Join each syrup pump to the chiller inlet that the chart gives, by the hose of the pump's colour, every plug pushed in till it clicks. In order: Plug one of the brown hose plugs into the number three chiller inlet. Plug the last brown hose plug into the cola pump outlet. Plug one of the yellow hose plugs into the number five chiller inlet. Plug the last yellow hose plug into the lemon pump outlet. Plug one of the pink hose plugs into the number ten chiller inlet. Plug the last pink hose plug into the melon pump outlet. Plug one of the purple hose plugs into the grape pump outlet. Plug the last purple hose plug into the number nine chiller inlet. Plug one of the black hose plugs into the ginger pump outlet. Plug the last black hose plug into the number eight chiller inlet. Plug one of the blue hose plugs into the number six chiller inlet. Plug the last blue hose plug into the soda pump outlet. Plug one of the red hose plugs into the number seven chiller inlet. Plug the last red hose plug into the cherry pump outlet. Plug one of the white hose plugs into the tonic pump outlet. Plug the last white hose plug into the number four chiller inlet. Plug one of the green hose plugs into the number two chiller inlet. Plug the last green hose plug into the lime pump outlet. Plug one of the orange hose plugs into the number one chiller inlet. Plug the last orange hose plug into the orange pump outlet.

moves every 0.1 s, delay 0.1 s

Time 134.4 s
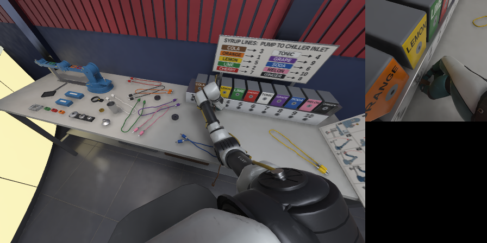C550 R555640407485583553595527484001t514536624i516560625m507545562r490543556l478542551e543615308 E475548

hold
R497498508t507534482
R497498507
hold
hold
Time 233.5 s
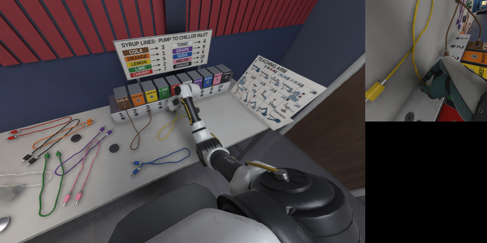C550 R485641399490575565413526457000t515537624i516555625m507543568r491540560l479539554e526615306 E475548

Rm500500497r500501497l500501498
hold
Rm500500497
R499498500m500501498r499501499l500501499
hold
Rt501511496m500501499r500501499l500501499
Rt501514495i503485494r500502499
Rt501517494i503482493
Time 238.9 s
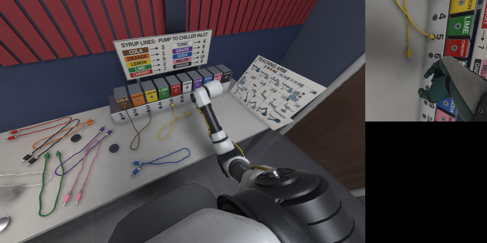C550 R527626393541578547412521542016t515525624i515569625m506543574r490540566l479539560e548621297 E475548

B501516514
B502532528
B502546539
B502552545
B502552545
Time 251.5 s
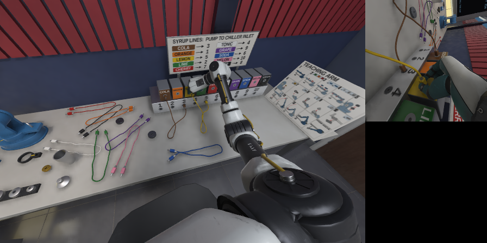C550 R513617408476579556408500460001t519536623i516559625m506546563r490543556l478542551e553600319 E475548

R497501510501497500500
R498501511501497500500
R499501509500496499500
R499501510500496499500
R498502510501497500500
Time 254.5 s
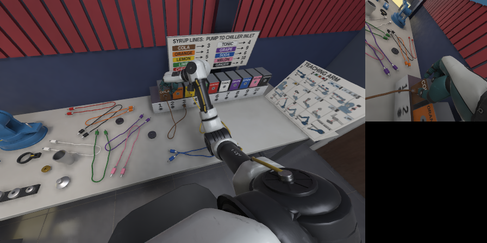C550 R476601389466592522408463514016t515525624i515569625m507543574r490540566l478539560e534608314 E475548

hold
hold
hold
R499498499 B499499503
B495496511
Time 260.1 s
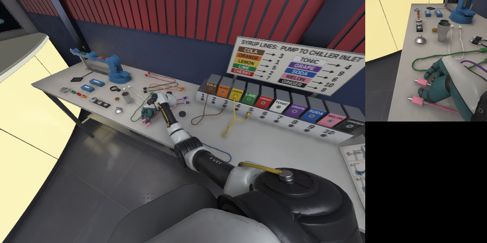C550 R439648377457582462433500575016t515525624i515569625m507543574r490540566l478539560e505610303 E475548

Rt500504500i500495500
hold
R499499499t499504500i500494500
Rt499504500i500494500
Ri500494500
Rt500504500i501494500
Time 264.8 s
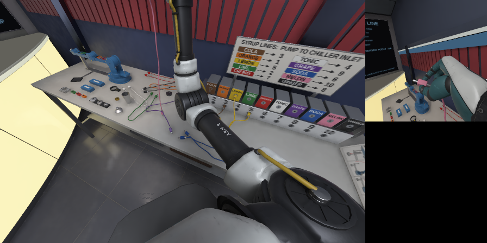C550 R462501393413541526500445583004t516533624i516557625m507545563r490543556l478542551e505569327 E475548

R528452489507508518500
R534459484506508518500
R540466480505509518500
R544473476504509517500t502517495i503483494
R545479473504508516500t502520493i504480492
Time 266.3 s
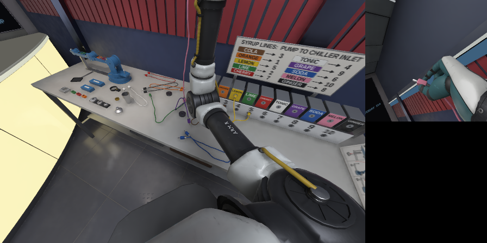C550 R496471379415488552549446568002t517534624i516557625m507545563r490543556l478542551e515571330 E475548

R499498497
hold
hold
Rt502532485
hold
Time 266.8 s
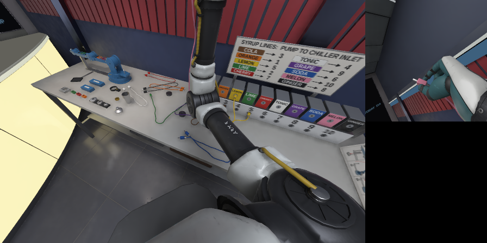C550 R497471379415489552549446568002t518534624i516557625m507545563r490543556l478542551e515571330 E475548

B499499500
B497497499
B493493497
B489489495
B484484494
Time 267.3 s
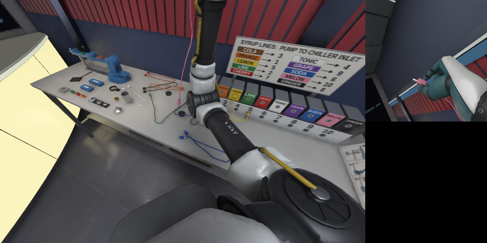C550 R497471379415489552549446568002t518534624i516557625m507545563r490543556l478542551e516571330 E475548

B480480493
Rt500530486i506470484 B476476491
Rt499523491i505477489m500501499l500501499 B473474490
Rt498515495i503484494r500501499 B469471489
Rt499514495i503485494 B467468487
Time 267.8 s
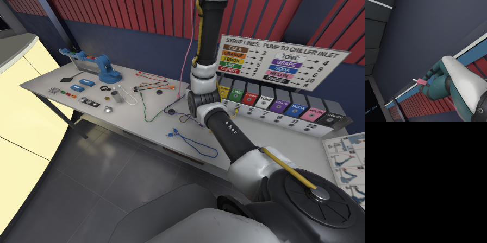C550 R497471378415488552549446568003t518534624i516557625m507545563r490543556l478542551e518571329 E475548

B465466486
Rm500499500 B463464486
B462463486
R499498498 B462463486
B462463486
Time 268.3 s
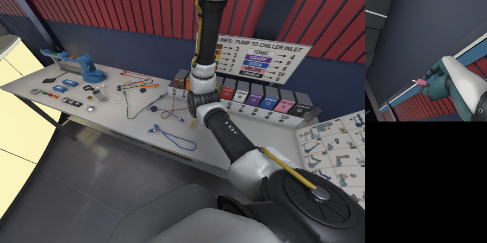C550 R497471378415488552549446568004t516533624i517557625m507545562r490544555l478543550e518571329 E475548

B462463486
B463464486
B465466486
B467468487
B470471489
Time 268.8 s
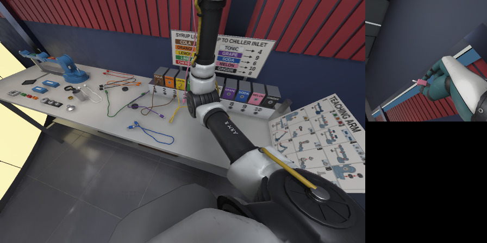C550 R497471379415488552549446568004t516533624i517557625m507545562r490544555l478543550e514571330 E475548

B473474490
B477477491
B480480492
B484485494
B489489496
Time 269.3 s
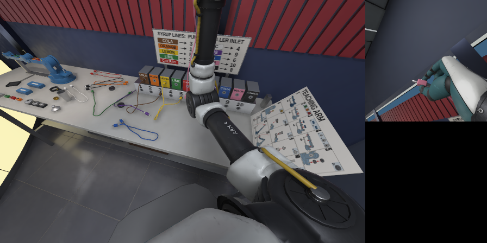C550 R496471379415488552549446568004t516533624i517557625m507545562r490544555l478543550e514570330 E475548

B493493497
hold
hold
Rt502515495r500499501l501499501
hold
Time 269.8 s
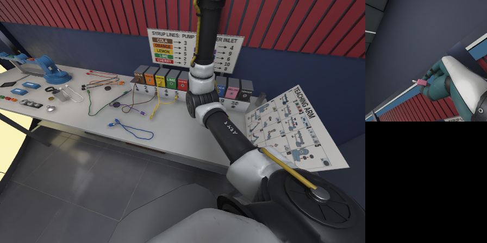C550 R496471379415489552549446568004t516533624i517557625m507545562r490544555l478543550e514570330 E475548

hold
hold
hold
hold
hold
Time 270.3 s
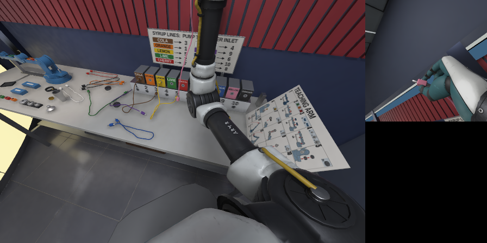C550 R497471379415488552549446568004t516533624i517557625m507545562r490543556l478542551e515571330 E475548

R499498498
hold
hold
hold
hold
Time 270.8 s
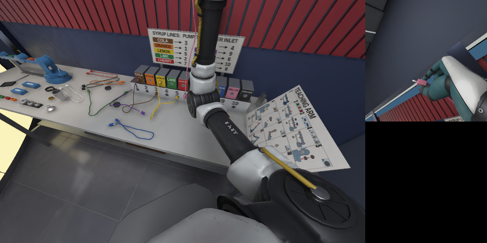C550 R497471379415489552549446568004t516533624i517557625m507545562r490543556l478542551e515571330 E475548

hold
hold
hold
hold
hold
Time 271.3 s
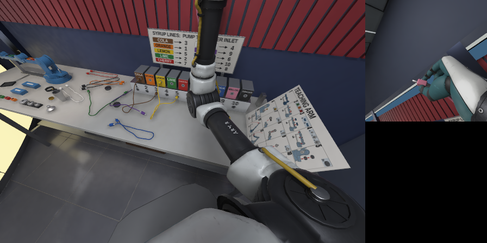C550 R497471379415489552549446568004t516533624i517557625m507545562r490543556l478542551e515571330 E475548

hold
hold
hold
hold
Rt503515495
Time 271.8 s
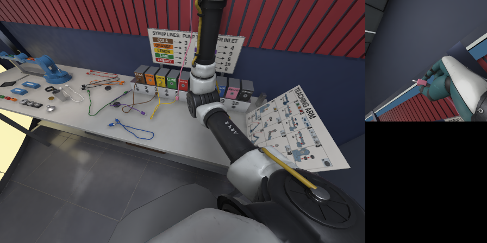C550 R497471379415489552549446568004t516533624i517557625m507545562r490543556l478542551e515571330 E475548

hold
hold
hold
hold
hold
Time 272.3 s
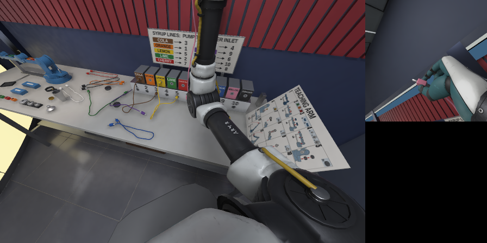C550 R497471379415489552549446568004t518533624i517557625m507545562r490543556l478542551e515571330 E475548

hold
Rt500515495
hold
hold
hold
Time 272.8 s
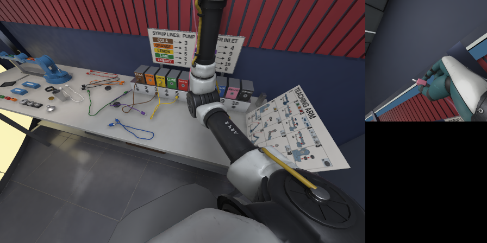C550 R497471379415489552549446568004t518533624i517557625m507545562r490543556l478542551e515571330 E475548

hold
hold
hold
hold
hold
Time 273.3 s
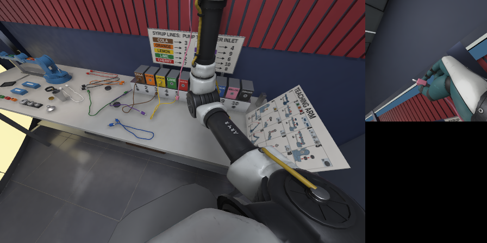C550 R497471379415489552549446568004t518533624i517557625m507545562r490543556l478542551e515571330 E475548

hold
R499500498
R499510498497500500500
R498523498494500500500
R498539498490499500500
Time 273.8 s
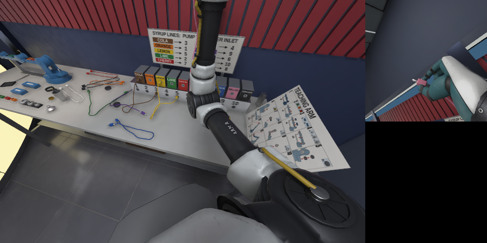C550 R497473379415489552549447569004t518533624i517557625m507545562r490543556l478542551e515572330 E475548

R499549498488499501500
R500554498486500501500t500517495i502483493
R501553497485500501500t500520493i503480491
R502554496485501501500t501524491i504477489
R506554496485502501500t502527489i505474487
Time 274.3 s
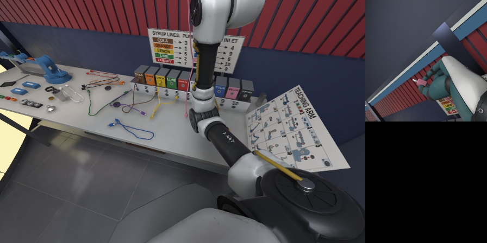C550 R497498378415499553550464579003t517533624i516557625m507545562r490543556l478542551e518588325 E475548

R511552496484505502500t502530487i506471485
R518549495484508502500t503533485i507469483
R527542494487512502500
R537535494489515500500
R545524494492519499500
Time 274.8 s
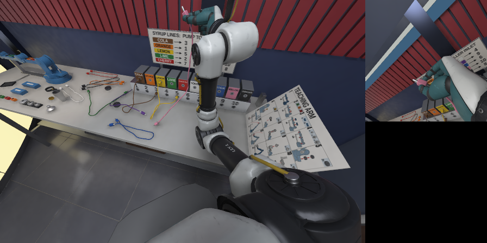C550 R505524377421510561560487579003t517533624i516557625m507545562r490543556l478542551e526603317 E475548

R550516495495522498500
R550514495495523497500
R548516496494523496500
R545522497492522495500
R542528499490522494500
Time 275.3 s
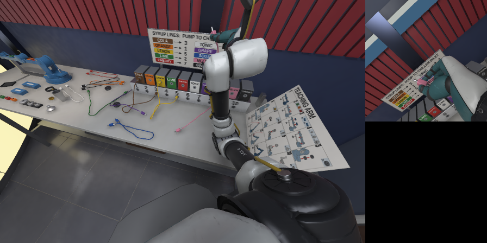C550 R530535376448520583584492554003t517533624i516557625m507545562r490543556l478542551e543607314 E475548

R536535500488520494500
R531540501487518495500
R525545502485515496500
R520547503485512497500
R516550504485510498500
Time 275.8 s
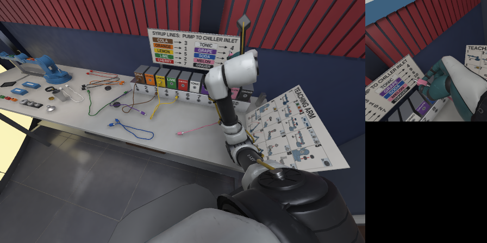C550 R549555377479541589596492526003t517533624i516557625m507545562r490543556l478542551e557612307 E475548

R514551504485510498500t501529487i506471485
R514551504485510499500t500522492i504478490r500501499l500501499
R515550504486509499500t499516494i503483493
R518550504486510498500t500514495i503485494
R520550504487510498500i502485494
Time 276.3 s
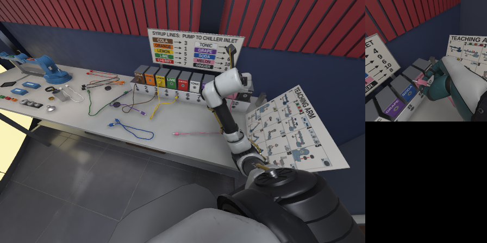C550 R558582379495563578599495511003t516533624i517557625m507545562r490543555l478542550e562617298 E475548

R519550504488510499500
R519549505489510499500l500499501
R519549505489511500500
R520550505490511500500t502517495i503484494
R520550506491511501500t503521493i504480492l501500500
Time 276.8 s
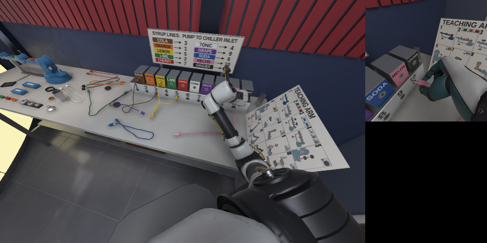C550 R569609381509578563600493494004t515532624i516557625m507545562r490544555l478542551e565619292 E475548

R520549509493510502500t503524491i504477490
R520548514495510503500t503526489i503473486
R518545518498510504500t505529487i502470484
R513535516500508505500t506532485i505468482
R508522512501505504500t507532485
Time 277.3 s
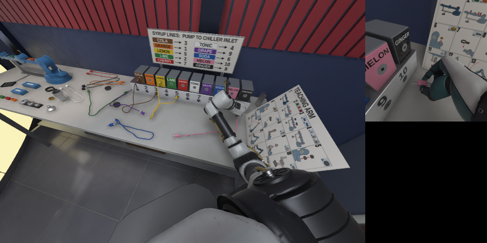C550 R580635387515585551597496477003t514534624i517557625m507545562r490544555l478542551e563620293 E475548

R504509506
Rt507529487i506471484
Rt505521492i504478490
Rt504514495i502485494m500501500l500500499
hold
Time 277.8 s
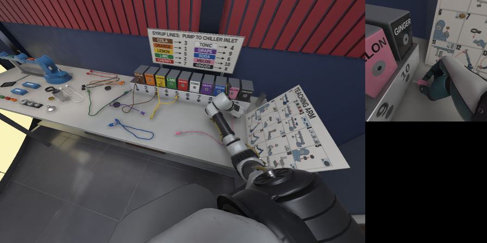C550 R582641390515585551596500473003t516533624i516557625m507545562r490544555l478542551e561619295 E475548

hold
R499498500500501500500t501515495l500500501
hold
R499498500
hold
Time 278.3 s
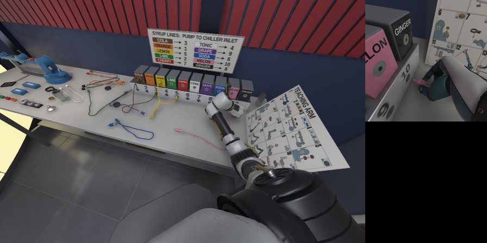C550 R582641391515585551596500472004t518533624i516557625m507546562r490544555l478542551e561619295 E475548

hold
hold
R502497502498497501500
R504497504496494502500
R504497506t500515495m500499501l501500500
R502498505
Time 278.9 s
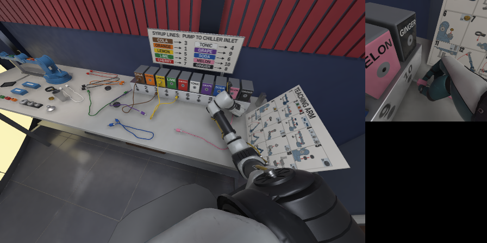C550 R583641392511587549597501477004t518533624i516557625m507546562r490544555l477542551e562618296 E475548

R501498505
R501497505
R501498504
R501498503
R500498503
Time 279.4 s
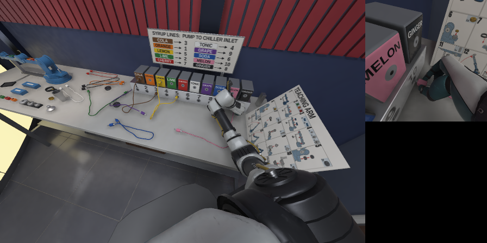C550 R584641395511587548597501477003t517533624i516557625m507545563r490544555l478542551e561617299 E475548

R500498503t500517495i503483493
Rt501520493i504480491
Rt502523491i504476489
Rt503526489i505473487
Rt504529487i505470484
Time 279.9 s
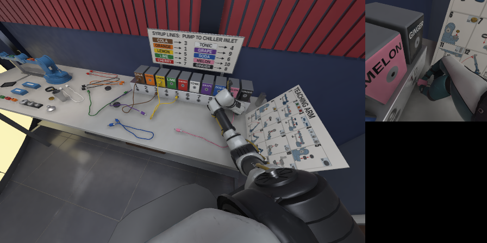C550 R585641396511587548597501477003t516533624i517557625m507545563r490544555l478542551e561616300 E475548

Rt504531486i505467482
hold
hold
R498498503500502500500t505533484i507467481
R497498505500504500500i507466480
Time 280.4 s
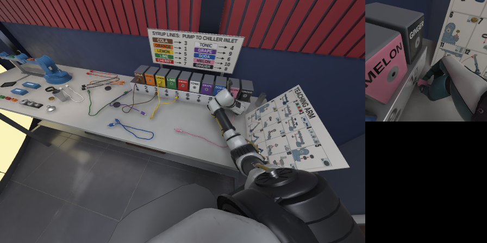C550 R585641396511587548597501477002t515534624i516557625m507545563r490544555l478542551e561616300 E475548

R496498507500505500500
R497499507500506500500t505533484
R497498507501506500500
R497499507501506500500
R498499508501505500500
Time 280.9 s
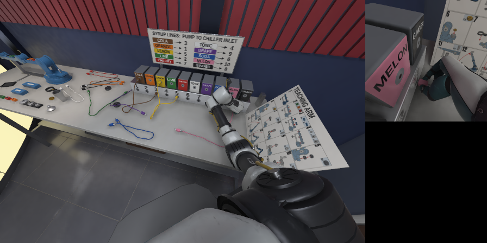C550 R584641398516587546594500467002t514535623i516558625m507545563r490544555l478542551e555615305 E475548

R498499508501504500500
R498499508
R498499507
hold
hold
R499499507501501500500
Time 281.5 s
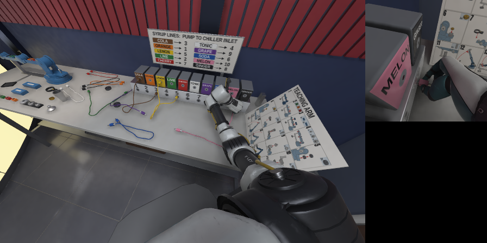C550 R584641399519587545592500462001t513536623i516558626m507545563r490544555l478542551e552613308 E475548

R500499509501502500500
R500499510501503500500
R499500509500503500500t506532484
R497499509501503500500
R498499510501503500500
